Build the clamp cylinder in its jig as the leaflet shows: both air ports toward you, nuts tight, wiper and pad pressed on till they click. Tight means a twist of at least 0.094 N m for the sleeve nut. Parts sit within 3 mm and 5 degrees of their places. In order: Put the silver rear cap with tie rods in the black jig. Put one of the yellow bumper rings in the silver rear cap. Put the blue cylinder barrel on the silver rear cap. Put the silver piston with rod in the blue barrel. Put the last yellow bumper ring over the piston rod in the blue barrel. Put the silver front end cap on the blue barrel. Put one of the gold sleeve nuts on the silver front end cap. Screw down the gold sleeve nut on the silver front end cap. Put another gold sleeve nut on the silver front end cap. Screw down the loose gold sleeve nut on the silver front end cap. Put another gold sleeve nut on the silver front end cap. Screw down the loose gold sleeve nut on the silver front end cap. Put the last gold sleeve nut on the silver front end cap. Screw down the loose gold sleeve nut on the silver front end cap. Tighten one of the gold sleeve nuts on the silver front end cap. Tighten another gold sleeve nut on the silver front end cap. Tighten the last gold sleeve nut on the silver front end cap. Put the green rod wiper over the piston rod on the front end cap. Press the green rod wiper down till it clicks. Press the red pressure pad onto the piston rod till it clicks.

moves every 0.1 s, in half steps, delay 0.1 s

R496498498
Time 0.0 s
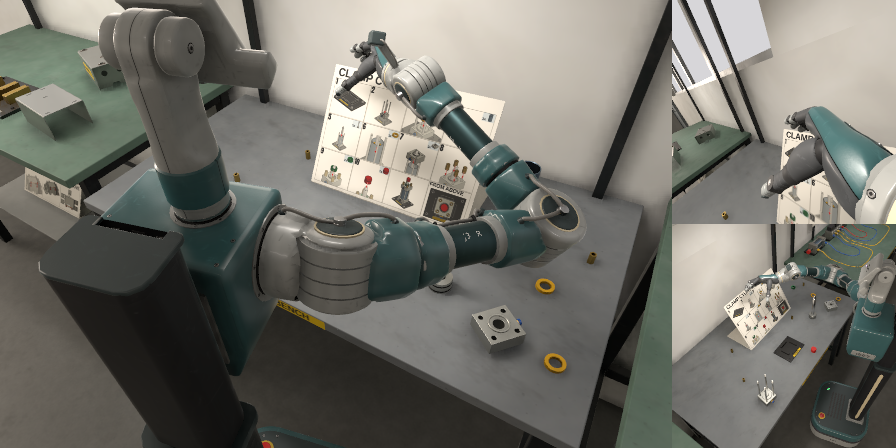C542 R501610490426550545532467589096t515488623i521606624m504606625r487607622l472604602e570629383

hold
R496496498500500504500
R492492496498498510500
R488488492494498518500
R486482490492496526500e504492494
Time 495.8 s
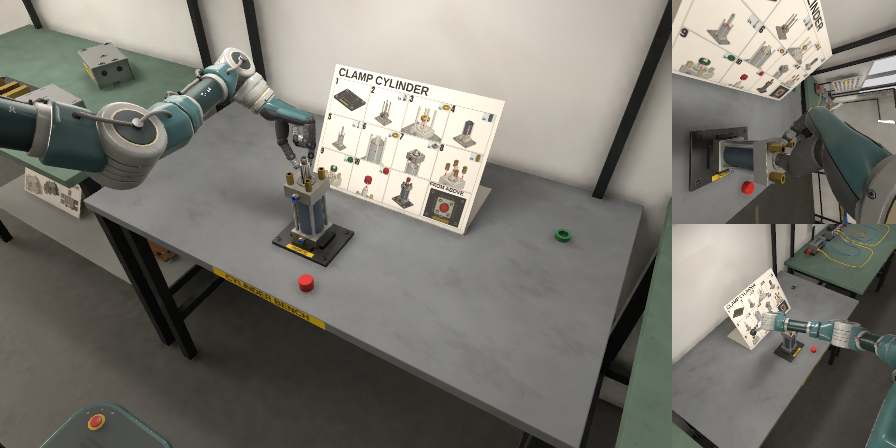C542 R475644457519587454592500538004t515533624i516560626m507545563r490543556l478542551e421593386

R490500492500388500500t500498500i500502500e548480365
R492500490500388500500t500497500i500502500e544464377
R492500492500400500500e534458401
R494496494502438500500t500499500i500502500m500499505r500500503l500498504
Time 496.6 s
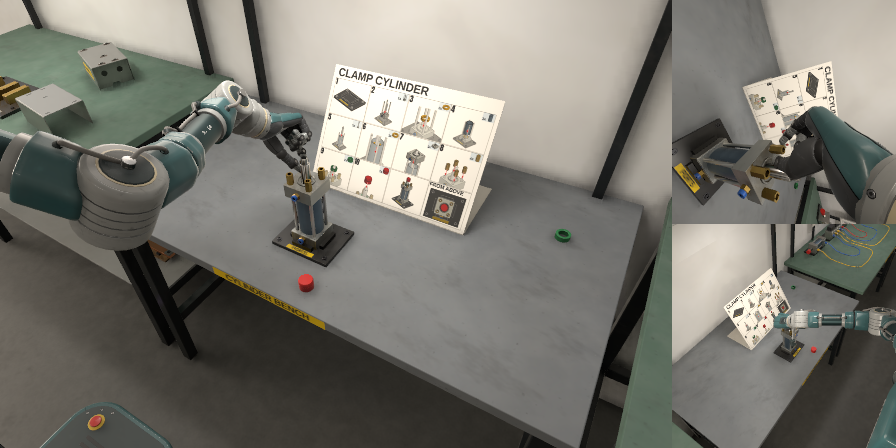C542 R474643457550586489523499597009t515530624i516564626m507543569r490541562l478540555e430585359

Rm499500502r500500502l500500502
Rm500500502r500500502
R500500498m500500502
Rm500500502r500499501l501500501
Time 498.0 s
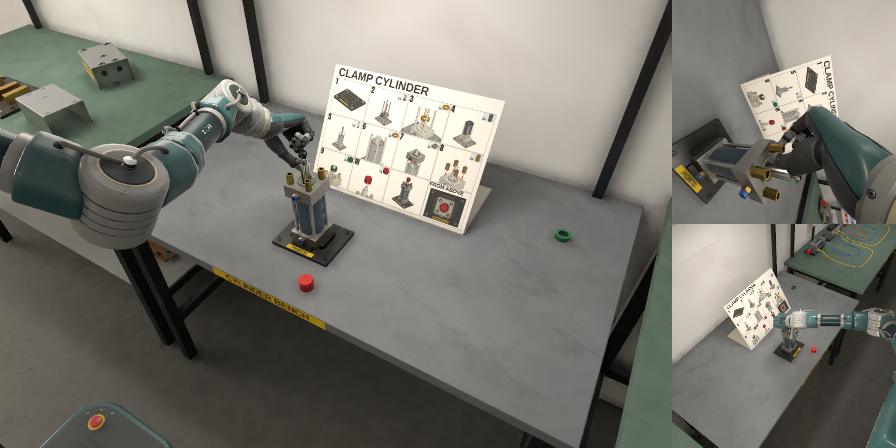C542 R475644457548586485531499595002t515534625i516559626m506543574r490540566l479539560e430586360

R500498504500568500500t501511496i502487496r500500497l501500497
R500496504500582500500m500500497r500500497l501501497
R502496504500588500500m500500497r500500497l501501497
R502496504498590500500m500500497r500500497e466502617
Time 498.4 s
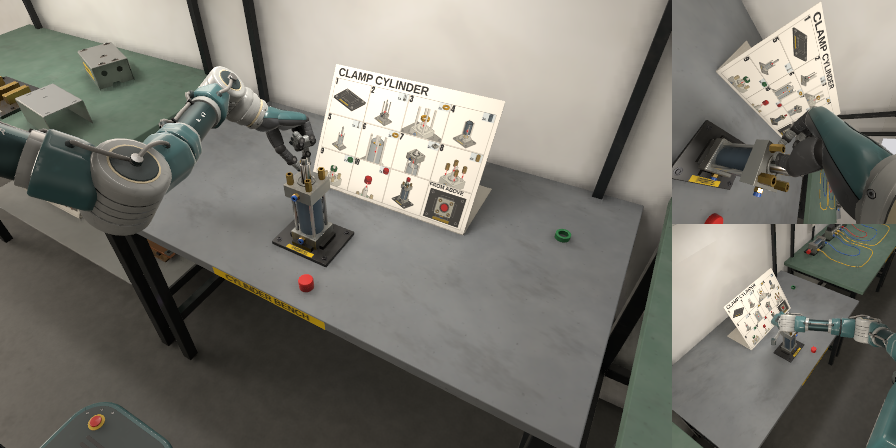C542 R475644457532587463577500564001t515535624i516558626m506544570r490540562l479540556e423593378

R502496502498586500500m500500497r500500497l500500498
R504496500498582498500
R500496500498562498500m500500497r500501497l500500498
R498496498498532498500
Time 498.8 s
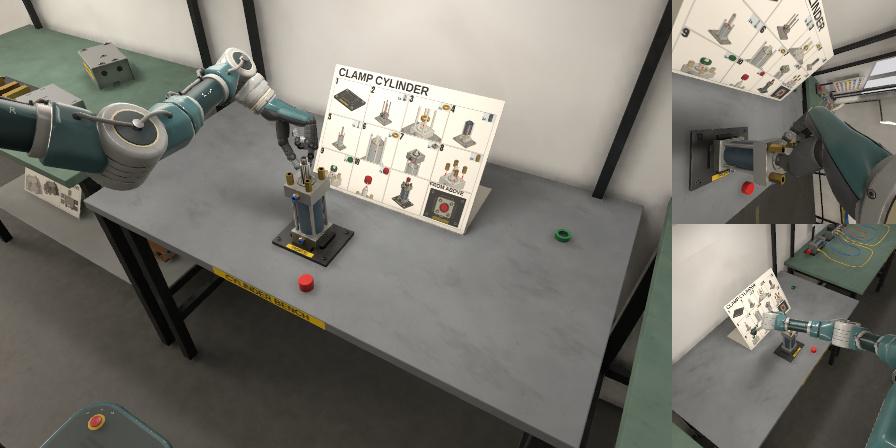C542 R475644457507587451599501515001t515534624i516557626m506544567r490540559l479540554e417590399

R496496498i502489496m500500497r500501498l500501498
hold
R496496498500500500500m500501498r499501499
hold
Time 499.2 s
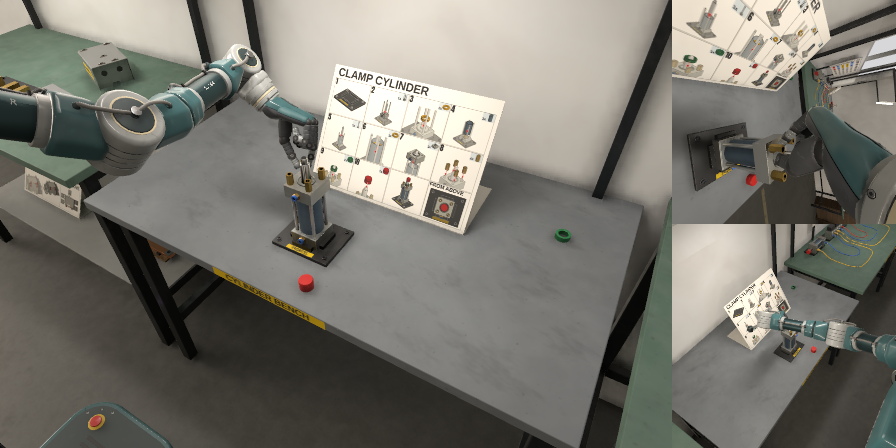C542 R475644457505587451599501511002t515534624i516557626m506545564r490542557l478541552e416589401

R496498498500498500500t501508497i501492497r500501499
R494498498500486500500t500503499i500497499m500499500r501500500
R494498498500470500500t500499500i500501500m500499501
R492498498500444500500t500499500i500501500
R492498496500418500500t500498500i500501500
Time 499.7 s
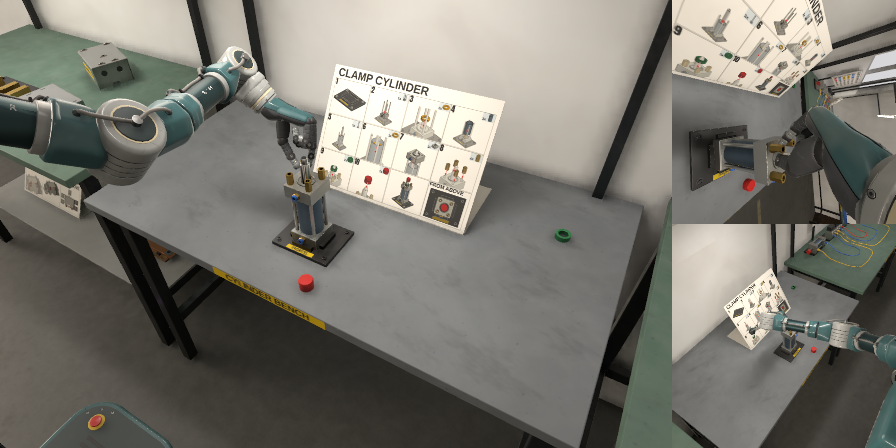C542 R475644457512587452597500525003t516533624i516559626m507544564r491542557l478541552e417591397

R490498494500398500500t500498500i500502500e544502369
R490498492500388500500t500496500i500503500e548480363
R490500492502388500500t500497500e544464375
R490500492502400500500t500499500r500499501l500500501e534456399
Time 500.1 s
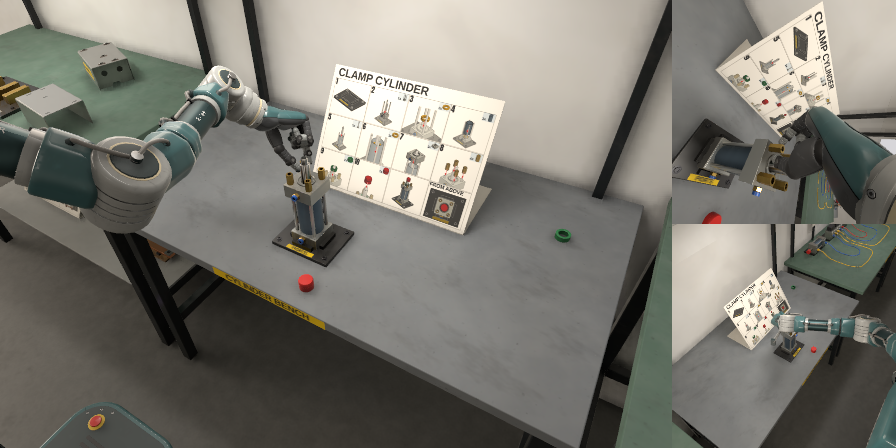C542 R475644457541586471558500582008t515530624i516562626m507544565r491542557l478541552e425592373

R494498496502436500500t500501500i500502500m500500502r499499502
Rr499499506l501497503
Rm500500502
Rm500500502r500500503l500499502
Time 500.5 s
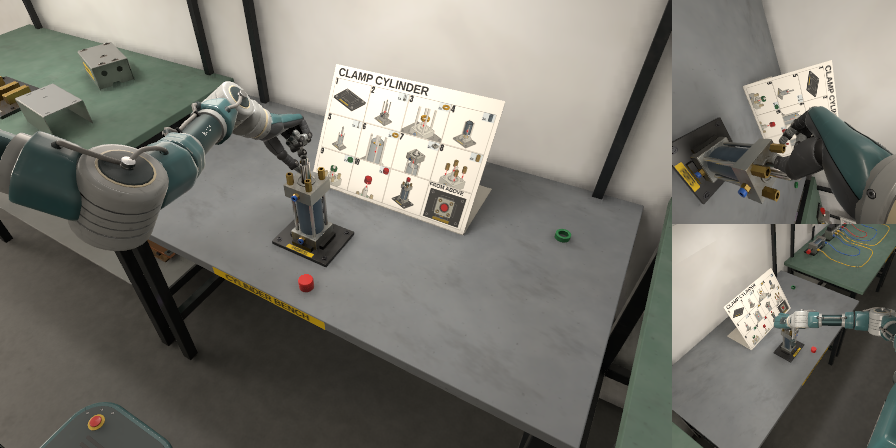C542 R475644457550586488524499597009t516530624i516564626m507544567r490540562l479539555e430586359

Ri499500499m500500502r500500502l500500502
Rm500500502r500500502
Rt500502500i500496500m500500506r500500503l500500504
R496498500500502500500t499504500
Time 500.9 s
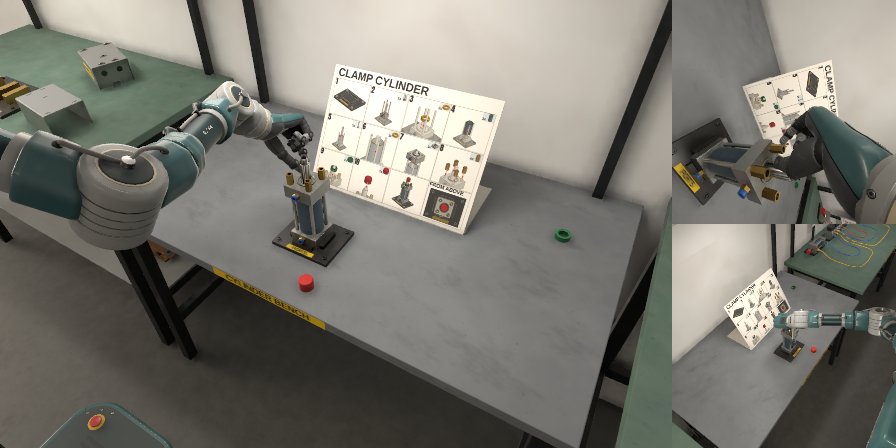C542 R475644457549586489524499597008t516530624i515564625m507544570r490540565l479539557e430586359

R496498500500504500500i500496500
R498498500500510500500t500504500i501494500
R498498500500520500500t500504500
R498498502500540500500t500501500i500498500
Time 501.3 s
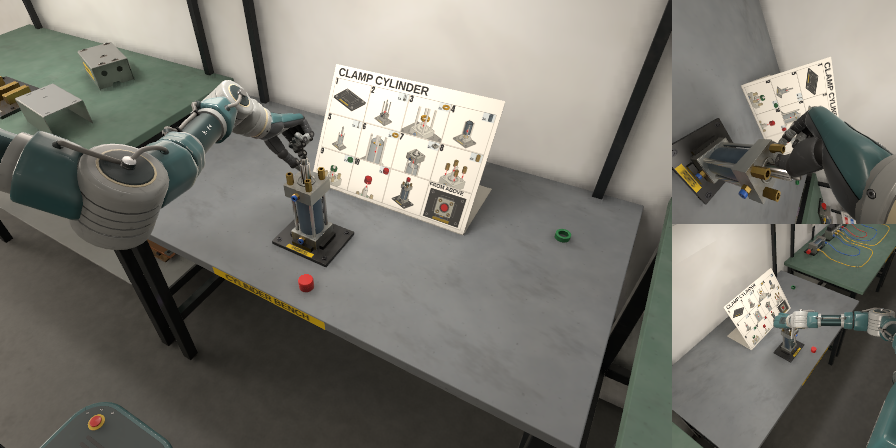C542 R475644457548586485531499595002t515534625i516559626m507544574r490540566l478539559e429587361

R500498504500560500500t500505498i500494497m500500499r500500499l501500499
R500498506500576500500t501508497i501490496m500500497r500500497l501501498
R502498504500584500500t501510497i502488496l501501497
R502496504500588498500i502490497m500500497r500500497
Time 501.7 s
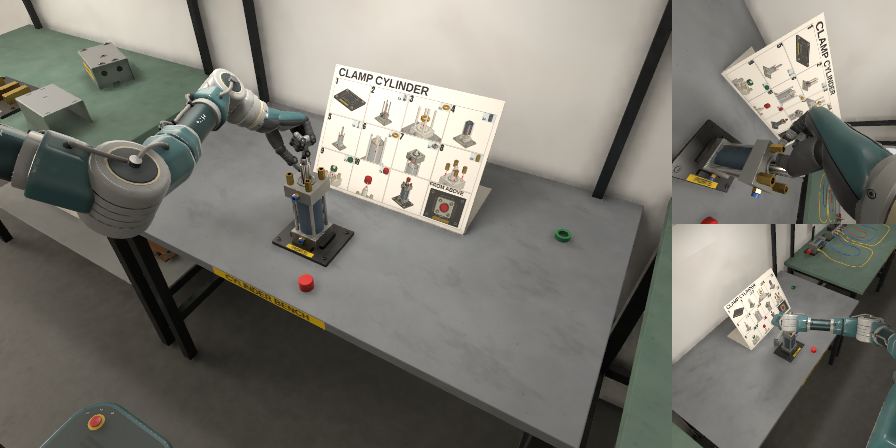C542 R475644457534587465571500570001t515535624i516558625m507544571r490540564l479540557e424593375

R502496502498588498500t502511497i502489497m500500497r500500497l500500498
R504496502498584500500m500500497r500500497l500500498
R502496500498574500500m500500497r500500497l500500498
R500496500500548500500
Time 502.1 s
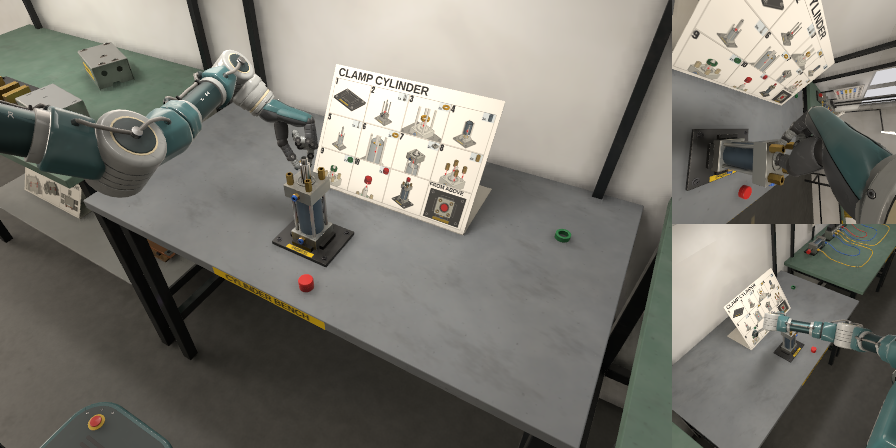C542 R475644457512587452597501525001t515534624i516558626m507544568r490540561l479540555e418593392

Ri501490496m500500497r500501497l500501498
hold
Rm500500497l500501498
Rr500501498
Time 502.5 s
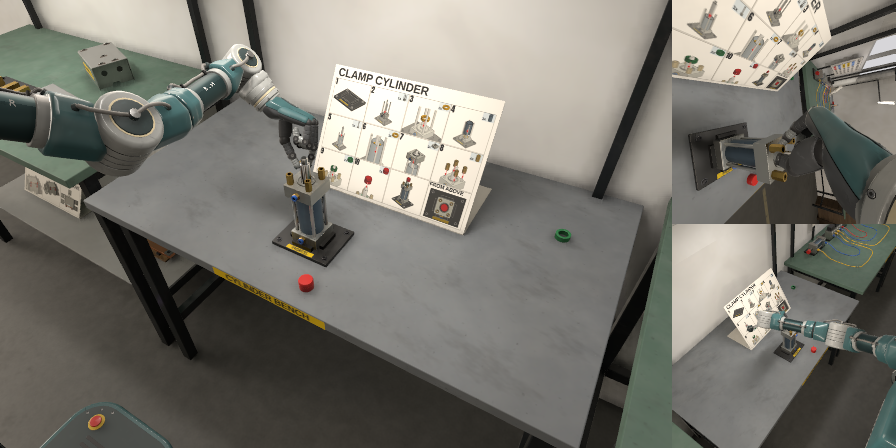C542 R475644457505587451599501511001t515535624i516558625m507544565r490541558l478541553e415590401

hold
hold
R494494500m500501499r499502499l500501499
hold
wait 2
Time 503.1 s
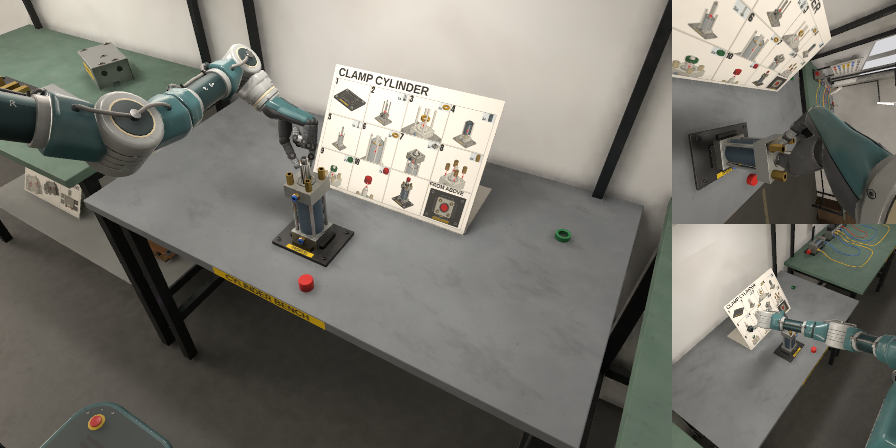C542 R475644457505587451599501511002t515535624i516558625m507545563r490543555l478542551e415590401

R496496500500488498500t501505498i501494498e510500488
R494496500500470498500t500499500i500499500
R492496498500442500500i500501500
R490498496500418500500t500499500i500502500
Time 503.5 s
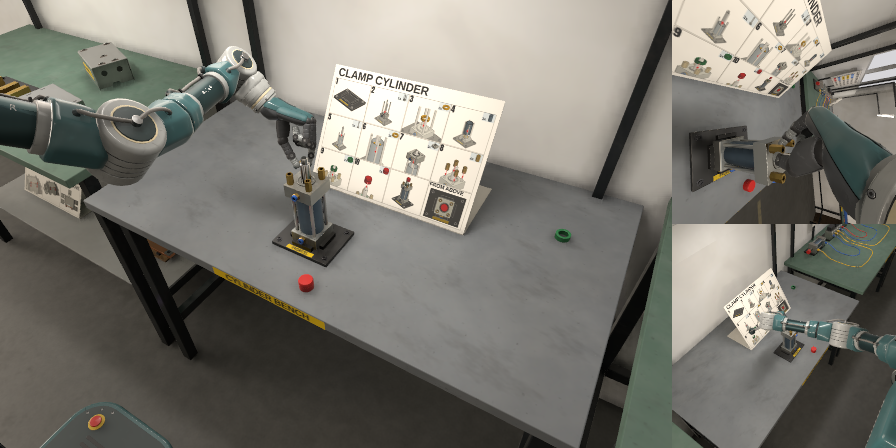C542 R475644458515587453595500531004t515533624i516559626m507545563r490543555l478542551e419592392

R490500494500398500500t500498500i500502500
R490500492500388500500t500498500i500503500e546484367
R490500490500388500500t500497500e544464377
R492500490500400500500e538454401
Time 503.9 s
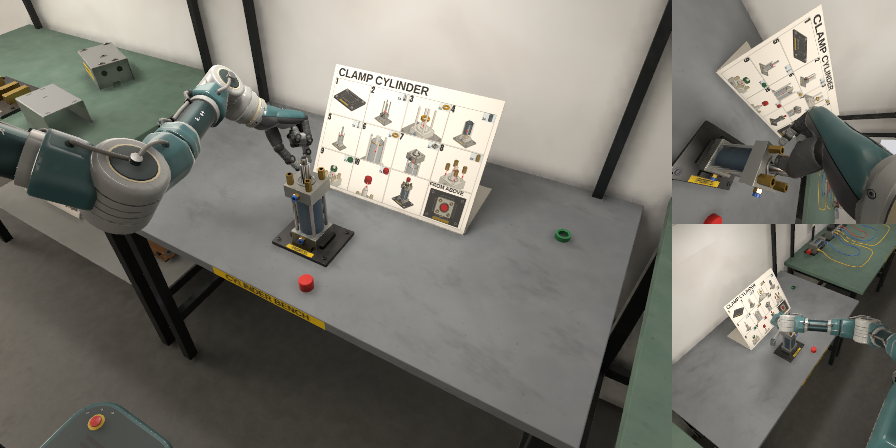C542 R475643457544586475550500587008t515531624i516563626m507545563r490543555l478542551e427590367

R494500494502436500500t500499500m500499504r500500503l500500502
Rr500498505l501498505
Rm499499508r500499503l500499503
Rr500498505l501498505
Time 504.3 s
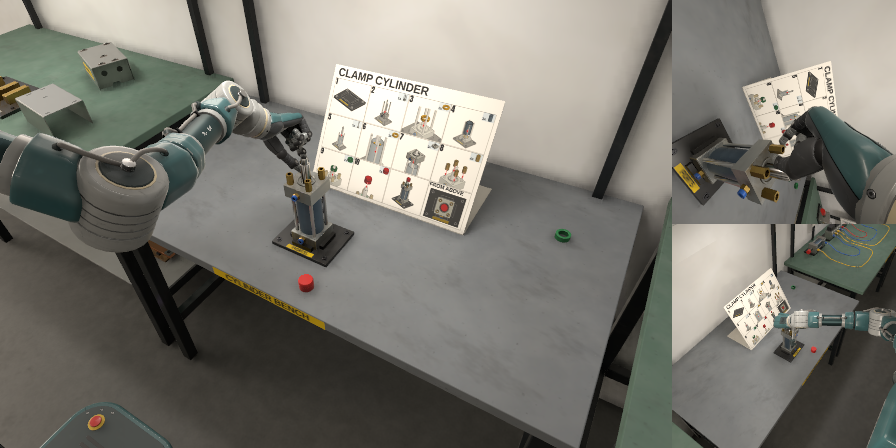C542 R475643457550586489524499597009t515530624i516563626m507544566r490542559l478541554e430586359

Rm500501504r500500504l500500503
R498498498500500500500m500500502l500500502
R498498498t500503500i500496500m500500503r500499504l501499503
R498498498500502500500t500505500i500494500
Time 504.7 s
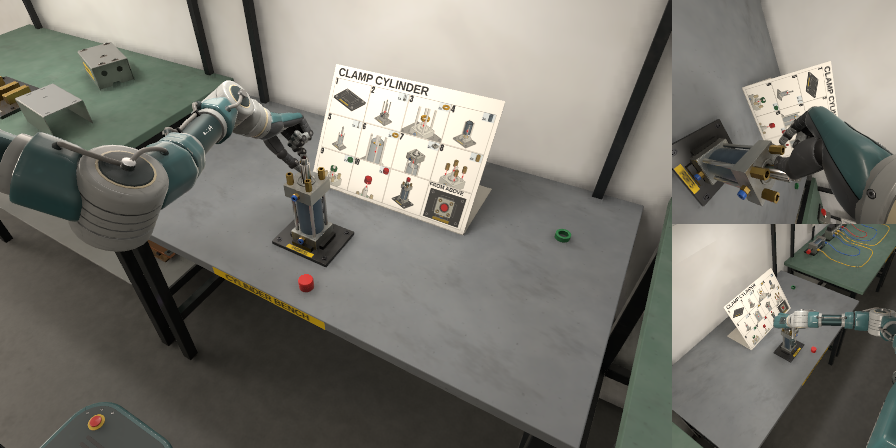C542 R475643457549586489524499597008t515530624i516563626m506544573r490541564l478540558e430586359

R498500500500506500500i500494500r500499502
R498500500500512500500t500505500i501493500
R498498500500520500500t500502499i501496499
R498498502500538500500t500507498i501492497m500500499r500500498l500500499
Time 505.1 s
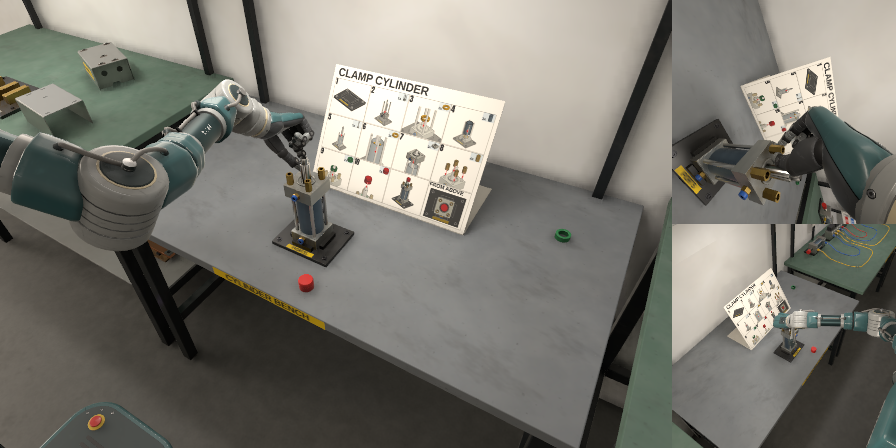C542 R475643457548586486529499596003t515533625i516558627m506544574r490540566l479539560e430587360

R500500502498558500500t501511496i502488495m500500497r500500497l500500497
R500498504498576500500t501511496i502487495r500500497l501500497
R502496504500586500500m500500497r500500497l501501497
R502496504500590498500m500500497r500500497l501501497
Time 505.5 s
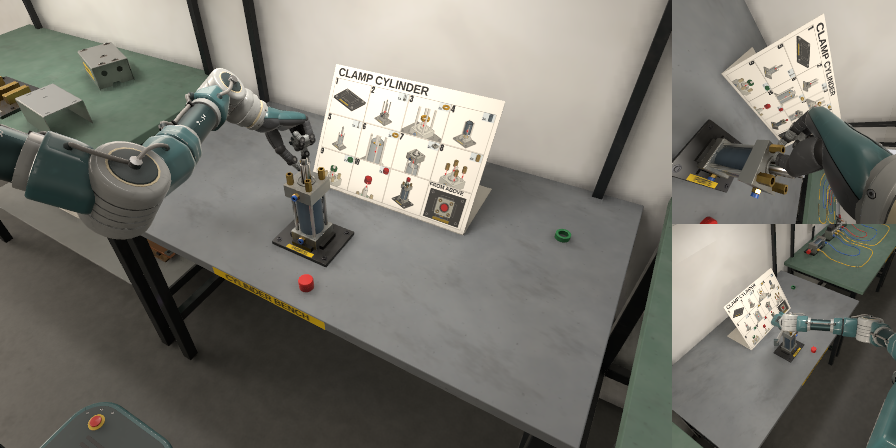C542 R475644457534587465571500570001t515534624i516557626m506544571r490540563l479539557e424593375

R502496502498588498500t502511497m500500497r500500497
R502496502498584500500i502489496m500500497r500500497l500500498
R502496500500576500500
R500496498500548498500m500500497r500501497l500500498
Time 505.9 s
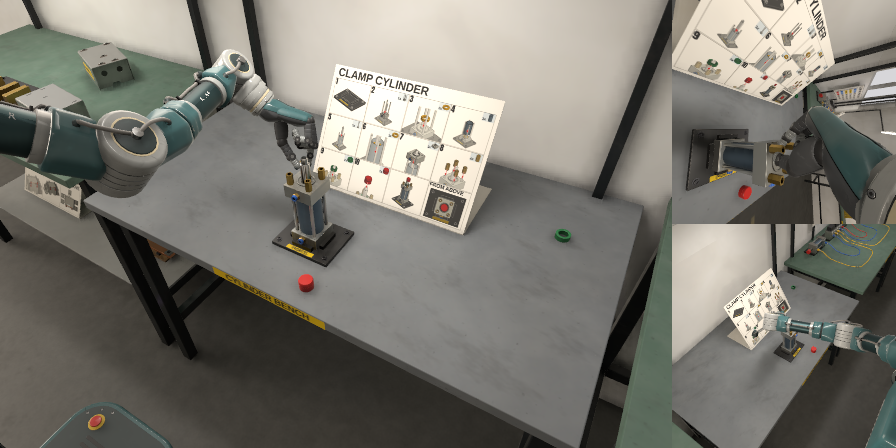C542 R475644457509587452598501519001t515534624i516557626m506544567r490540559l479540554e416591397

R496496498
R496496498m500500497l500501498
R496496498500500500500
Rm500501498r500501499l500501499
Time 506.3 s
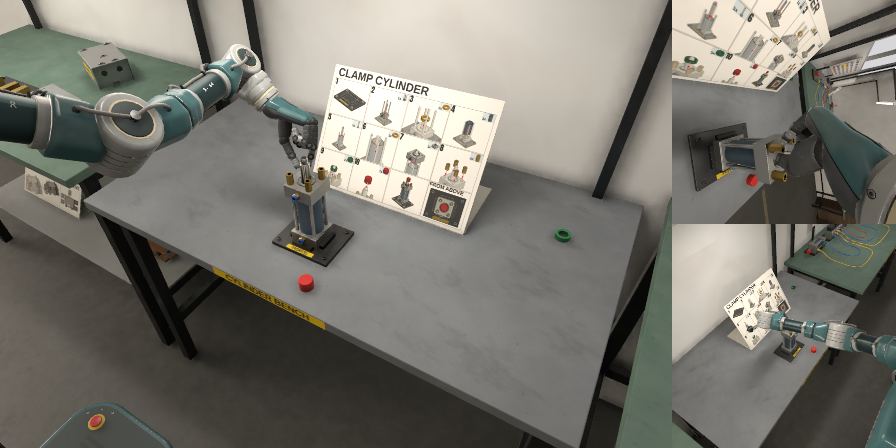C542 R475644457505587451599500511001t516535624i516558626m506544564r490541557l478541552e415590401

R496498500500494500500t501505499i501494498m500500499e506494496
R494498500500480500500t499500500i500499500m500500501r500500501l500499501
R494498498500456500500t500499500i500501500r500499501l500499501
R492498496500430500500t500499500i500501500
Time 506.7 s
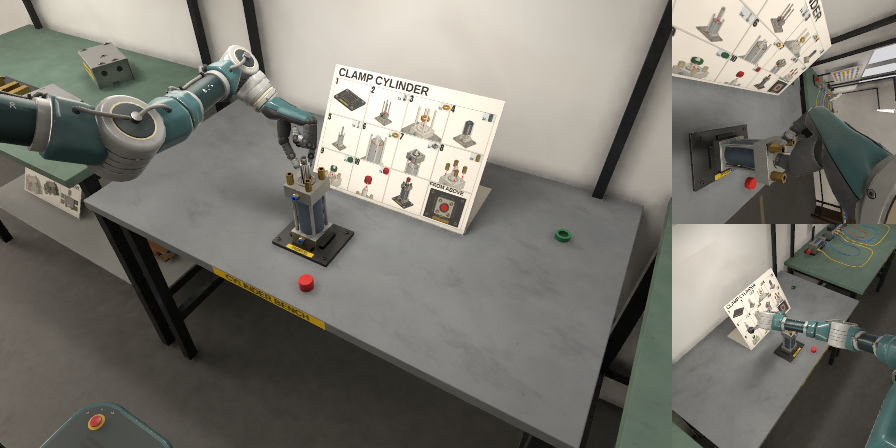C542 R475644457510587452598500520003t515534624i516559626m506545564r490541557l478540552e416590398

R490498494500408500500t500498500i500502500
R490498492500392500500t500498500i500502500
R490500492500386500500t500497499i499503499e544474369
R490500492500390500500e542456385
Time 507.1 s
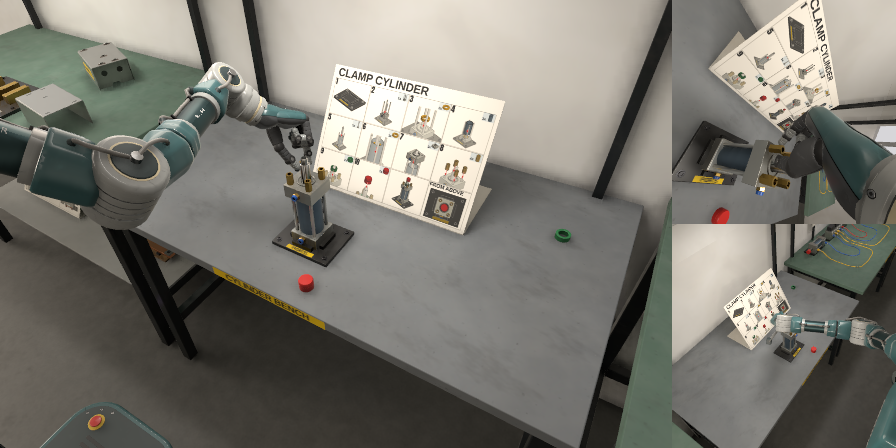C542 R475644457538587467566500575007t515531624i516561626m506545565r490541558l478540552e423593376

R492498494502418500500t500499500i499503500m500500502r500500501l501500501e531458419
R496496496502456500500m500501503r500500504l500500503
R498498500i500501500m500499506l500499503
Rm500499505l500500502
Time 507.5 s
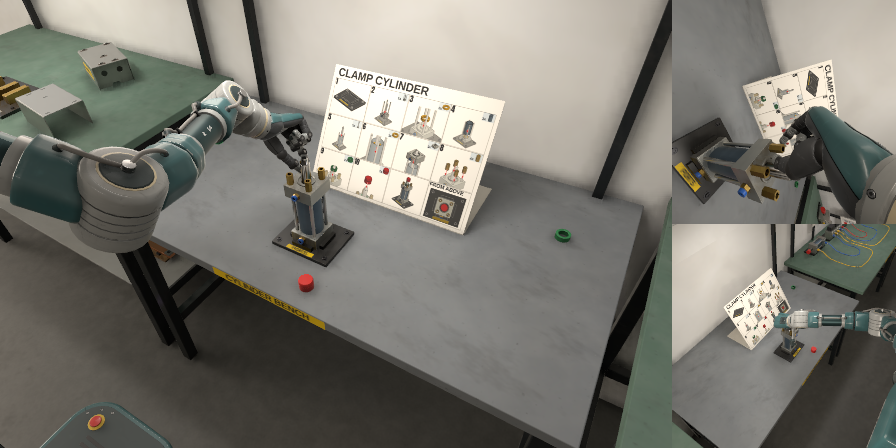C542 R475643457550586489523500597010t515530624i515565626m507545568r490541561l478540555e430586359

Ri500499500m500499504r500500502l501500502
Rr500500503
Rm500500502r500500502l500500502
R498500498m500500502r500500502l500500502
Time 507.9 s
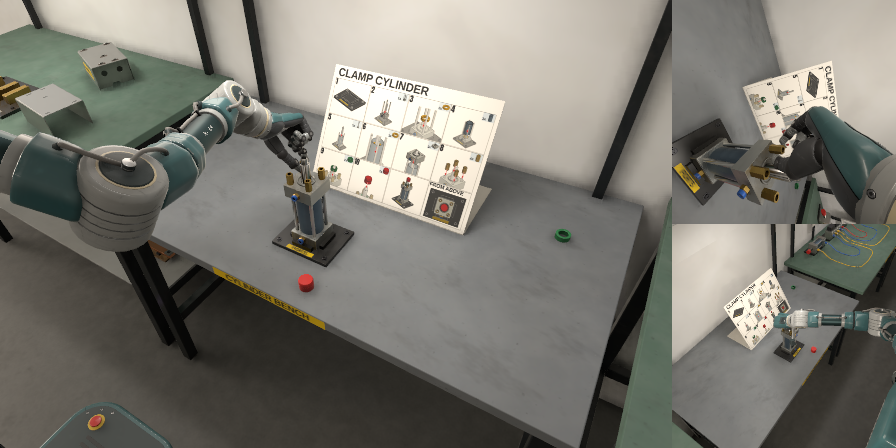C542 R475644457549586489523499597009t515530624i515564626m507543572r490541563l479539557e430586359

R498500498r500500502
Rl500500502
hold
hold
R496500498500502500500t499504500i500494500l501500500
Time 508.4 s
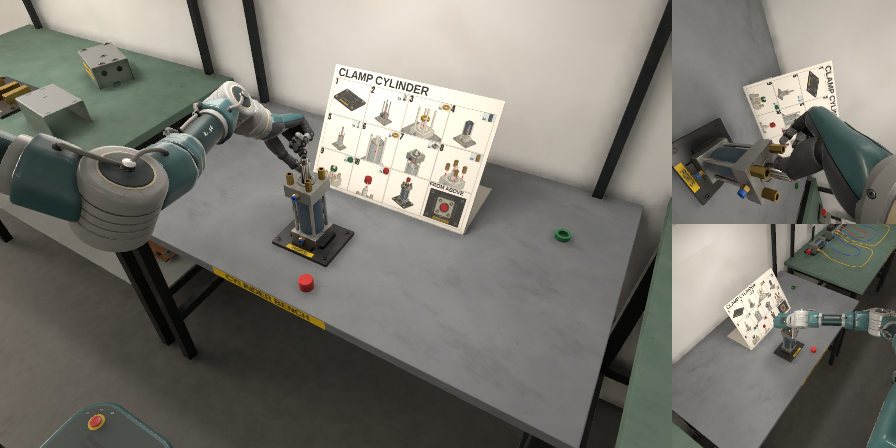C542 R475644457549586489523499597009t515530624i515564626m507543574r490541566l478539559e430586359

R496500498500506500500
R496498500500512500500t500504500i501493500
R498498502500520500500t500504500i500498499
R498498502500538500500t500504500
